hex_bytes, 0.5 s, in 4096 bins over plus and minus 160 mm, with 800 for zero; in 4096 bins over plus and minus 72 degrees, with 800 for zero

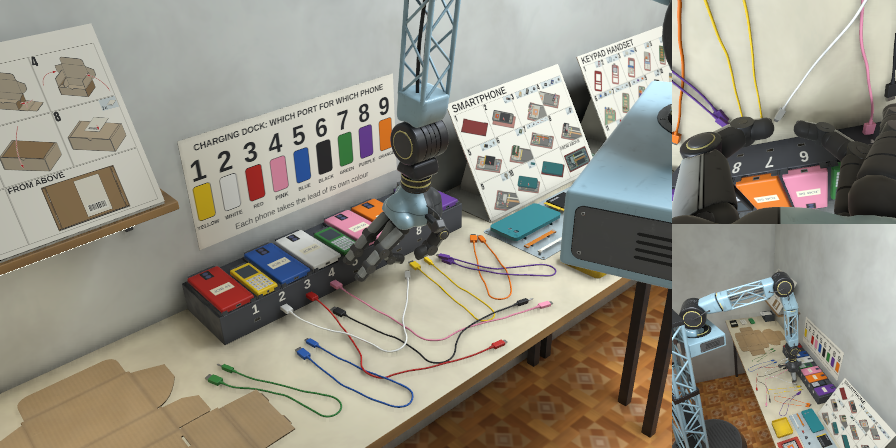R 93 765 1216, -9 99 8, -92 -5 -38, 24, tips 0 -25 158, 30 124 157, 0 23 160, -30 124 157. Base. Camera 822, -4 48 88, 100 8 0

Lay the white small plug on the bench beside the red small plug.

8077C98477FF801808D81800800800800800800800800800800800800800800800
